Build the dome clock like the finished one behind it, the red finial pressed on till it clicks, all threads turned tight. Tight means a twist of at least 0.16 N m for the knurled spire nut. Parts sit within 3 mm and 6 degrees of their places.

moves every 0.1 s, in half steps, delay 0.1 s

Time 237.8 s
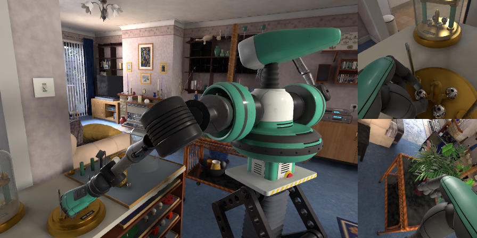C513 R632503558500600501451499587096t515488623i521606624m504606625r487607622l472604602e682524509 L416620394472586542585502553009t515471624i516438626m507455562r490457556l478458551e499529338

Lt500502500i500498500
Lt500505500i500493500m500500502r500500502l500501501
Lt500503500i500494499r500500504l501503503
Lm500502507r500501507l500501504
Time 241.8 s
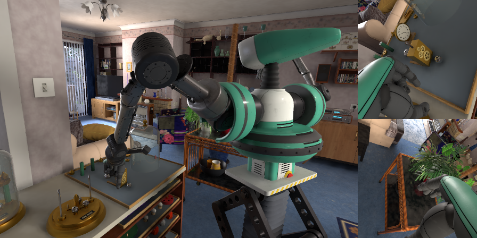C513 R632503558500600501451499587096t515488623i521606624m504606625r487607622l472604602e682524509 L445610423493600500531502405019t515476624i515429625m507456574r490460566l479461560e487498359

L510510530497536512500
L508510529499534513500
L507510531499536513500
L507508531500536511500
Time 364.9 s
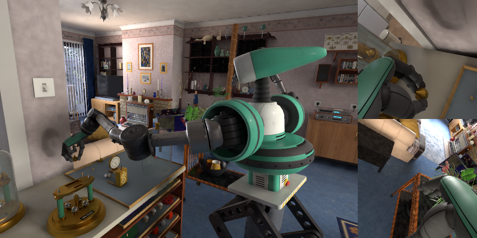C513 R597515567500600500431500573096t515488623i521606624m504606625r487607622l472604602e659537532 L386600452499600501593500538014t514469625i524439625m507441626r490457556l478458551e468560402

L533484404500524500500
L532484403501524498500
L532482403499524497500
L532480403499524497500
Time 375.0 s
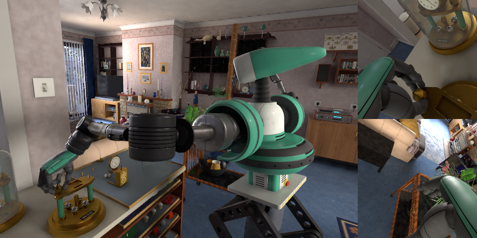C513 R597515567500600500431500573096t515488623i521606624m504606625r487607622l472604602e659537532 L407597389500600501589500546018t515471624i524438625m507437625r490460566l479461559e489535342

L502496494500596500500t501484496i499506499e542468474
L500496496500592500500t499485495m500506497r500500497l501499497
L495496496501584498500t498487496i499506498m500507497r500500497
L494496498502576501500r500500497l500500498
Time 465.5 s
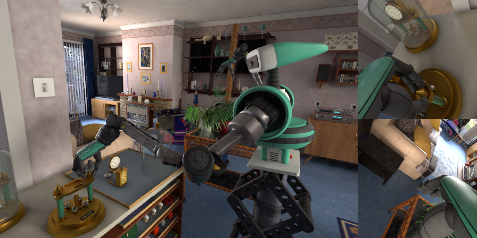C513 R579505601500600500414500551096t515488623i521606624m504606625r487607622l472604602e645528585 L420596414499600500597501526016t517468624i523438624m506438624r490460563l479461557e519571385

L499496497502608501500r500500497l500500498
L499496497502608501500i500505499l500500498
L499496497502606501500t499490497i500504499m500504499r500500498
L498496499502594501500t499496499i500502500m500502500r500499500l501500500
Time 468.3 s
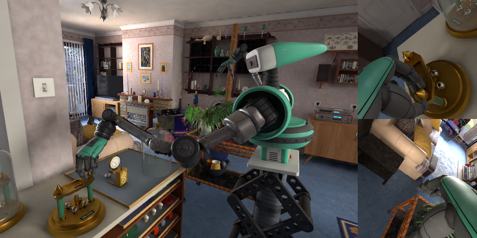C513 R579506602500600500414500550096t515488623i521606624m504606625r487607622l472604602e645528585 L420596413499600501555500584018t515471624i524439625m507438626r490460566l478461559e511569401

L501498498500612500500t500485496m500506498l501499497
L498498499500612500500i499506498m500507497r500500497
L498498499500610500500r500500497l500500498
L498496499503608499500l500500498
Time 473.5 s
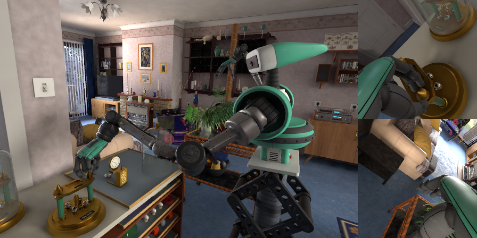C513 R579505601500600500414500551096t515488623i521606624m504606625r487607622l472604602e645528585 L420596413498600502560500580021t514472624i523436625m506436625r490460565l478461559e512570398

L502498501499564497500t501494498m500502499l501499499e525512437
L501500498500604500500t501489497i500503499m500505498r500500497l501499497
L501500498500612500500t501485495i499505498m500507497
L501498498500612500500t500485496i499505498r500500497l501500497
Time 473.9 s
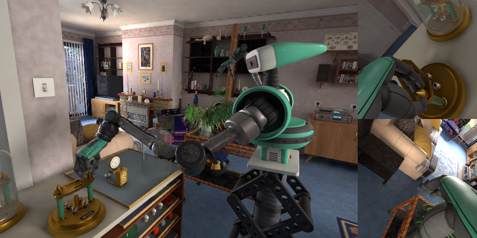C513 R579506601500600500414500550096t515488623i521606624m504606625r487607622l472604602e644529585 L420596413499600501578500563017t516470624i523438625m506438625r490460565l479461559e514570392

L498498499500612500500i499506498r500500497
L498498499502610501500t498486496m499506498l501500498
L498496499502608501500r500500497l500500498
L499496497502606501500m500506498l500500498
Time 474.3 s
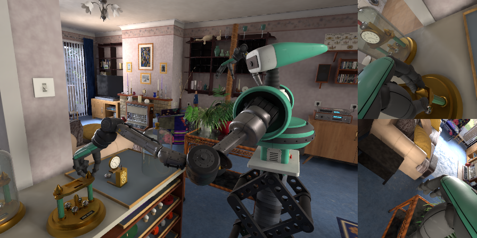C513 R579505601500600500414500550096t515488623i521606624m504606625r487607622l472604602e644528585 L420596413499600500599501485015t517468624i523438625m506439625r490460561l479461555e521568379

L499496497502606501500t498488497i499505499m500505498
L498496499502594501500t499495498i500502499m500502499
L499496502502578501500t500501500i500500499m499500500r500500501l500500501
L499498502503570499500t499501500i500499500m500499500
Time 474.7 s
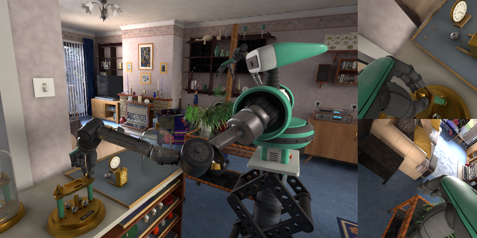C513 R579505601500600500414500551096t515488623i521606624m504606625r487607622l472604602e645528585 L420596413499600500562500422015t517468624i524438625m506438625r490460559l479460554e515563384

L501496503503554499500t499502500i500499500m500498500
L503496503502528501500t499502500i500499500m500497500
hold
Lm500499500
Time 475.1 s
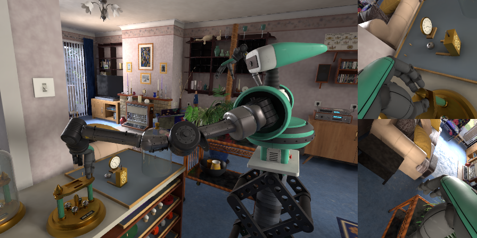C513 R579505601500600500414500550096t515488623i521606624m504606625r487607622l472604602e644528585 L420595413499600501529501404021t517472624i524436625m505436625r490461560l478460555e506553395

hold
L498500499500488500500
L498500499498462499500
L501498498500442500500
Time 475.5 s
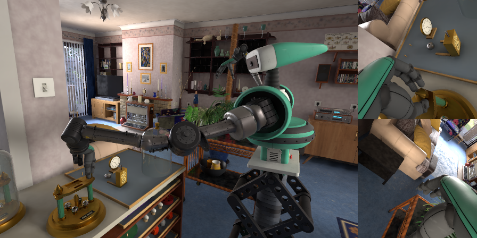C513 R579505601500600500414500551096t515488623i521606624m504606625r487607622l472604602e645528585 L420595413498600501531501405022t517472624i524435625m505435625r490461560l478460555e507555394

L501498498500432500500
L501498498500418500500m500499500r500500502l501500501
L499500502502402501500t499498500m501501500r500499506l501501505e543536461
L500502504502396501500t498495500i500498500m501504500
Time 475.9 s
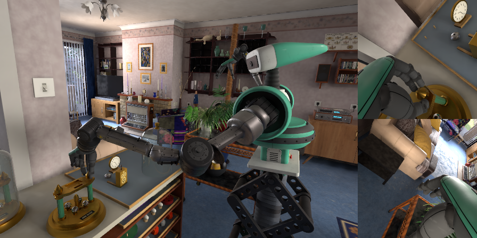C513 R579505601500600500414500551096t515488623i521606624m504606625r487607622l472604602e644528585 L420595413499600499574500433022t517472624i524435625m505435625r490461561l478460555e517564381

L500502504502400501500l500500503
L499498502502464501500t500498499i500500501m500500499
L499498502500548500500t502492498i499504500m500502499r500500498l500499499
L498496499501594498500t503487496i499507499m500505498r500500497l501500497
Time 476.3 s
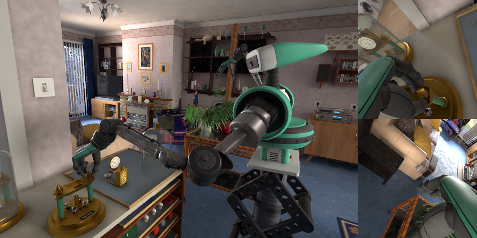C513 R579505601500600500414500550096t515488623i521606624m504606625r487607622l472604602e645528585 L420596413498600501599502484020t514470625i524434625m506437625r490460566l479461559e521568379

L499494497500606500500t501487496i499506498r500500498l501500498
L500496500502596501500t499494498i500501499m500502499l501500500
L499496504502580501500t497502500i500498500m500499500r500500502l500500502
L499496504500570500500t497503500i500497501m500498500
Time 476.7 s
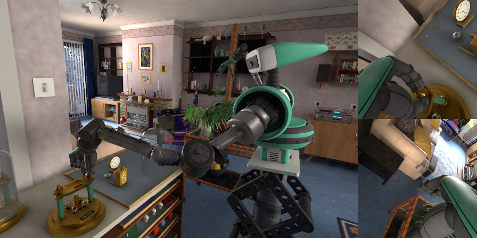C513 R579505601500600500414500551096t515488623i521606624m504606625r487607622l472604602e645528585 L420596413499600500564501423016t518468624i523437625m506438625r490460564l479461557e515563384

L501496503500558500500t497503500i500497501m500497500
L503498503500534500500
L503498503500512500500
hold
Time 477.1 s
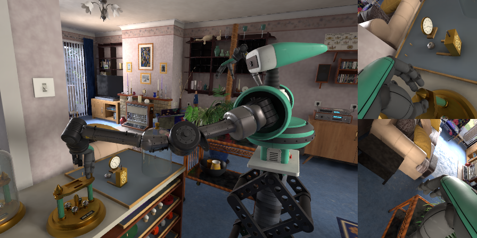C513 R579505601500600500414500551096t515488623i521606624m504606625r487607622l472604602e645528585 L420595413499600501529501404023t516472624i523433626m506435625r490460566l479461559e506553395

Lt500499500
L498500499500492500500
L499500497500468500500
L501500496500446500500
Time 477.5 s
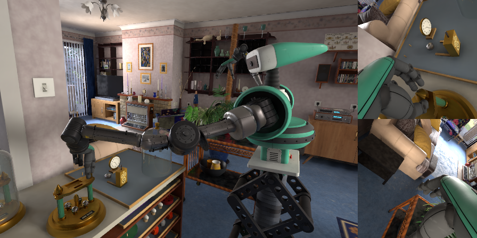C513 R579505601500600500414500551096t515488623i521606624m504606625r487607622l472604602e645528585 L420595413499600501530501405024t515472624i523433626m506434625r490460566l479461559e506554395

L503498497500434500500
L501498498500420500500t500501500
L499500502500406500500m500499500
L499500504502398501500m500499501
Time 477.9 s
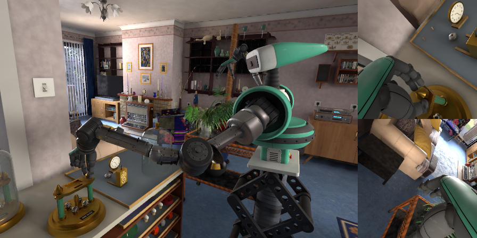C513 R579505601500600500414500551096t515488623i521606624m504606625r487607622l472604602e645528585 L420595413499600500571501430023t515472624i523433626m506434625r490460566l479461559e516564382

L499500504502398501500t500498500i500504500m500502501
L499500504502398501500t500495500i500506499m500504500
L501502503502410501500i500506500m500505500
L499500502500482500500t500499500i500501500m500501500
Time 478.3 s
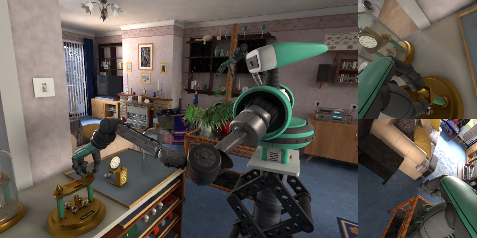C513 R579505601500600500414500551096t515488623i521606624m504606625r487607622l472604602e645528585 L420596413499600501600501498020t515471624i523436626m506436625r490460566l479461559e521567379

L497498501499558497500t501493498i500503499m500503499r500500499l500500499
L499498497501594498500t501486496i499506498m500506497r500500497l500500497
L501496496502602501500t501482494i499507497m500507496l501500497
L500496496502604501500t499483494i499507497m499507497r500500497
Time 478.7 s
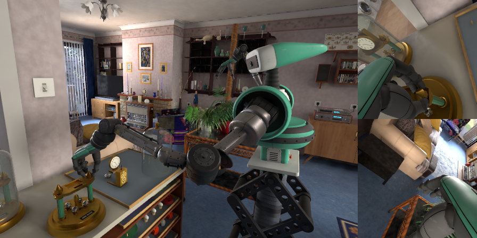C513 R579505601500600500414500551096t515488623i521606624m504606625r487607622l472604602e645528585 L420596414499600500597501476016t517469624i523439625m506438625r490460564l479461558e521566378

L499494497502602501500t498483494i499510497m499509497r500500497l501499498
L500494500502590501500t496484495l500500498
L499494502502576501500t495484495r500500497l500500498
L499494502502566501500t494484495l500500498
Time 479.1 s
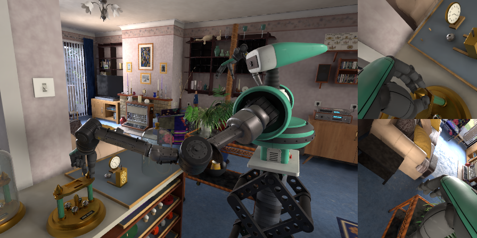C513 R579505601500600500414500551096t515488623i521606624m504606625r487607622l472604602e645528585 L420596413499600500557501418012t520467624i524440625m505439625r490460561l479460555e513562385

L499494502502544501500r500499497l500499498
Lt493485495m501507497l500499498
Lt492486495i498508497
Lt491487495i498507497m501506497r499499499l500499499
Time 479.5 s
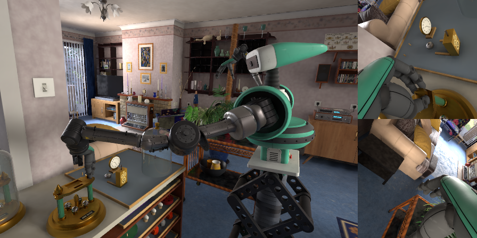C513 R579505601500600500414500550096t515488623i521606624m504606625r487607622l472604602e644528585 L420596413499600501529501404012t520467624i524440625m505440625r490459558l479460552e506553395

L499494502500498500500t493490496i498506498m500505498
L499496502500476500500t497496499i499502499m500502499r500499500
L498494499500450500500t501500500i501500500m499500500r501501501l500501501
L499494497502438501500t501500500i500499500m500499500
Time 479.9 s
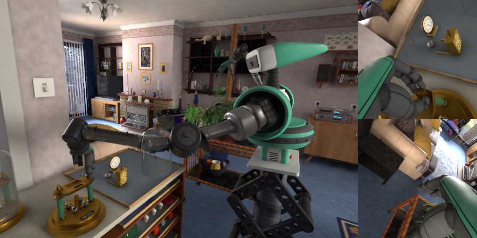C513 R579505601500600500414500551096t515488623i521606624m504606625r487607622l472604602e645528585 L420596413499600500536500407014t520468624i524440625m506439625r490458557l478459551e508556392

L498496499502422501500t501501500i500499500m500499500
L499498502502408501500t500501500i500498500m500498500
L501498503502400501500t500502500i500497500m500497500
L501498503502398501500t495500500i499500500m501502500r499500506l501501506
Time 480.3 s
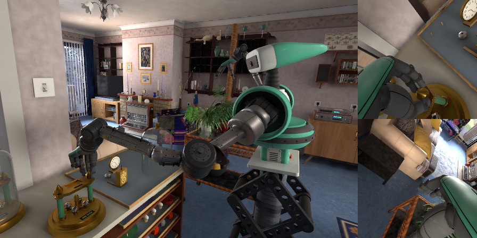C513 R579505601500600500414500551096t515488623i521606624m504606625r487607622l472604602e644528585 L420596413499600500581501441019t520471624i525437625m506437625r491460558l478460552e518564379

L500500504503398499500t496494499i498503500m501503499r499500508l501501507e502518511
L499502502503402499500t497486496i498507498m500507497r499500504l501500503
L499502502500464500500t501480494i499509497m499509496r500499498l500499498
L499500502498546499500t503481494r500500497l501500497
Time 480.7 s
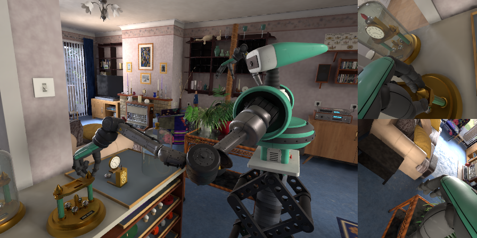C513 R579505601500600500414500551096t515488623i521606624m504606625r487607622l472604602e645528585 L420596413499600501599501512017t515469624i523438625m506438625r490460564l479461558e520567380

L498498499499592497500i499507498r500500497l501500498
L498498499501602498500r500500497l500499498
L500498500502602501500i498509497m501506498l500500498
L500496500501602503500t496485495m501504498r500499497l500500498
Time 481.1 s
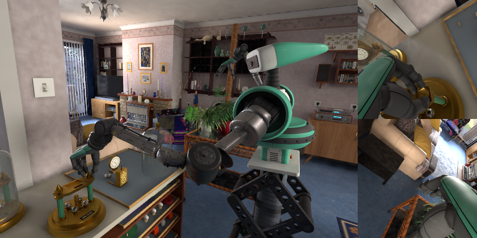C513 R579505601500600500414500550096t515488623i521606624m504606625r487607622l472604602e645528585 L420596413500600500592500461014t520467624i524438625m505440624r490459560l479460555e520565378

L501496503502592501500t493490497i499507498m501502499l500499498
L502498505502576501500t491488496i499509497m500503499r500499498l500499498
L501500503499566502500t491485495m500505498r500499498
L500500500499550502500t491483494m500507498l500499499
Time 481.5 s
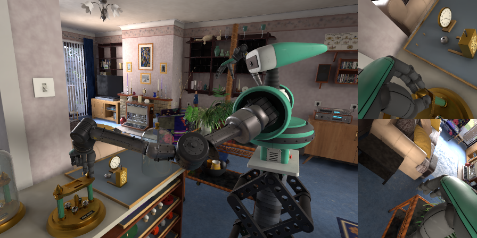C513 R579505601500600500414500551096t515488623i521606624m504606625r487607622l472604602e645528585 L420595413499600501549502413013t522468624i523439625m506439624r490459557l478459552e511559388

L498498499i499504499m500507497r500499499
L498500499498506499500t491484494
Lt490484494
hold
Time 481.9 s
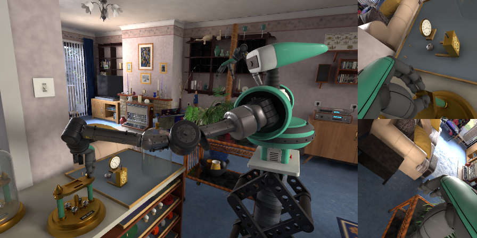C513 R579505601500600500414500550096t515488623i521606624m504606625r487607622l472604602e645528585 L420595413499600502528502404011t521466624i523441624m506439625r490458556l478458551e506553395

Lt492491497i500501500m500505498
Lt497496499m500502499
L496502500t501500500i500499500m500499500
Lt501501500i500498500
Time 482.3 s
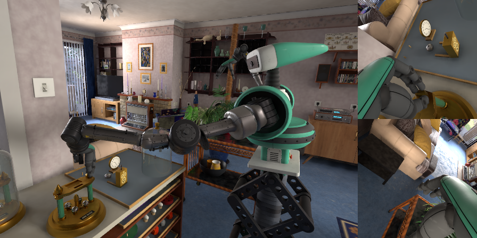C513 R579505601500600500414500551096t515488623i521606624m504606625r487607622l472604602e645528585 L420595413499600502528502404011t520466624i523442624m506439624r490457556l478458551e506552395

Lt500501500i500497500m500498500
Lt499502500i500497500m500497500
Lt499503500i500496500m500496500
Lt496508500i500493501m500493501r500502503l500500502
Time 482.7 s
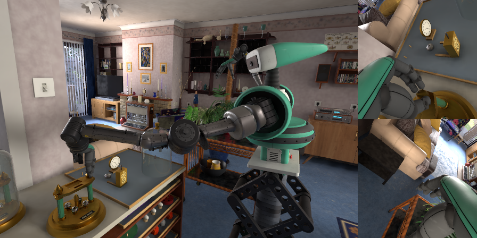C513 R579505601500600500414500551096t515488623i521606624m504606625r487607622l472604602e645528585 L420595414499600501528501404017t521469624i523439624m506437624r490457556l478458551e506552395

L499502497t494509500i501493501r500502506l501502505
Li501495501r500502506l500502503
Lt497502500r500500503l501502505
L502492501t499499500i500498500r500500502
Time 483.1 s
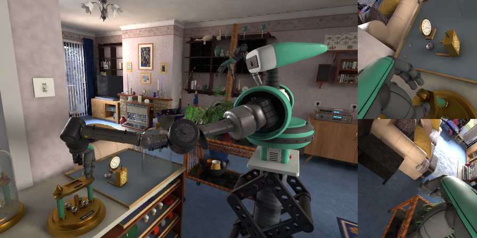C513 R579505601500600500414500551096t515488623i521606624m504606625r487607622l472604602e645528585 L420595413499600501528501404032t516478624i524431625m506431625r490460562l478460555e506552395

L502480501i500499500r500500502l501501504
L501468498l500500502
L501456498r500500502
L500460500r500500502
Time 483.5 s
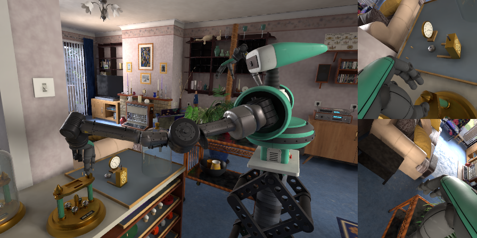C513 R579505601500600500414500551096t515488623i521606624m504606625r487607622l472604602e645528585 L420590413499600501528501404031t515477624i524430625m506431625r490460564l479461559e506551395

L500478500
hold
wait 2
Lt500501501i500498501
Lt500507502i499490502m500506497
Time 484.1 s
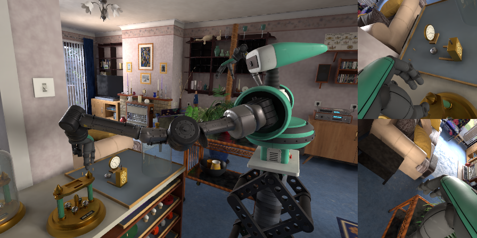C513 R579505601500600500414500551096t515488623i521606624m504606625r487607622l472604602e645528585 L420586413499600501528501404031t515477624i524430625m506431625r490460566l479461559e505549395

Lt500519502i496478502m499519480
Lt500529499i495471498m500526460
Lt500527497i494476496m501517460
Lt500517497i495487497
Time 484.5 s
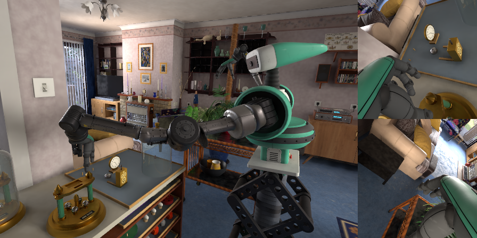C513 R579505601500600500414500551096t515488623i521606624m504606625r487607622l472604602e645528585 L420586413499600501528501404051t515495626i520407627m505452603r490460566l479461559e505549395

Lm501500488
Lm500500495
Lm500500497
hold
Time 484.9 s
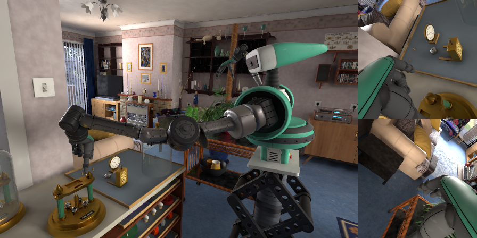C513 R579505601500600500414500551096t515488623i521606624m504606625r487607622l472604602e645528585 L420586413499600501528501404071t515512623i516395624m506457576r490460566l479461559e505549395

hold
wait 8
L500500500498492506500t500496501i499511501
L500500500496482511500t500490502i499516502
L503502499493476517500t500489501i500515501
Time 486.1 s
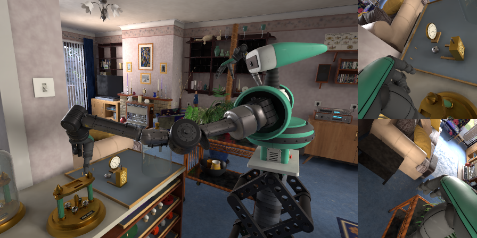C513 R579505601500600500414500550096t515488623i521606624m504606625r487607622l472604602e645528585 L420586413496600499532501405065t515509624i515402625m506457575r490460566l479461559e507551393

L504502500493474519500t500488500i500513500
L504502501492474520500t500490500i500511500
L503500503490472520500t500490500i500512500
L503502503491472518500t500489500i500512500
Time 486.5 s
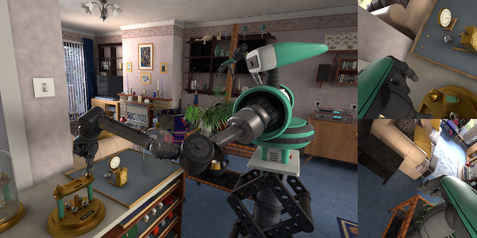C513 R579505601500600500414500551096t515488623i521606624m504606625r487607622l472604602e645528585 L420586413483598491550501413042t515495625i515419625m506457575r490460566l479461559e515560381

L503502503489472517500t500490500i500505500
L501502503487472516500t500490500i500505500
L501502503487472516500t500491500
L501504503485472516500t500500499i500505499m500499499
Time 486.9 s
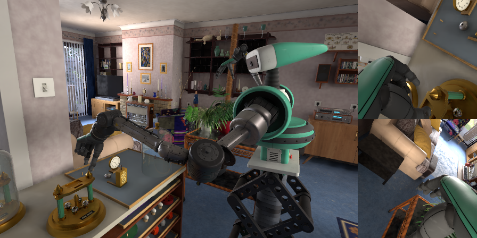C513 R579505601500600500414500551096t515488623i521606624m504606625r487607622l472604602e645528585 L420587414474594478567501426025t515482625i515428626m506457575r490460566l479461559e521562374

L500504504483472515500t500493499i501511498m500500498r500500498l500500499
L500504504483472515500t500496500i500501500m500499500r499500500l500500501
L500504504484472513500t500493499i500504499m500500499l501500500
L500504504483472511500t500499500i500495501m500500501r500500501l500500501
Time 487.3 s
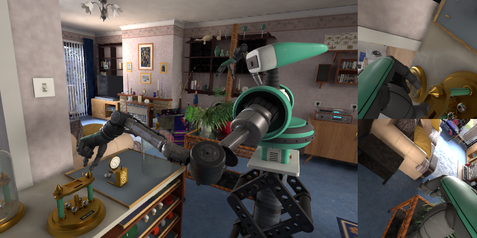C513 R579505601500600500414500551096t515488623i521606624m504606625r487607622l472604602e645528585 L420588414471587461581502442016t515476624i515434625m506456574r490460565l479461559e523563373

L500502504480472512500i500496501
L499504504480472512500t500502501
L499504504481472510500
L499504504480472507500
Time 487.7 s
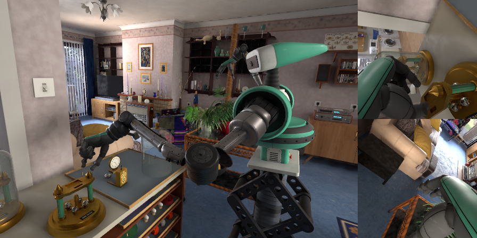C513 R579505601500600500414500551096t515488623i521606624m504606625r487607622l472604602e645528585 L420588414474579444592502460018t515476624i515430626m506457574r490460566l478461560e520566378

L499504504478470506500
L497504503479470505500
L497506503479472505500
L497506503477472504500
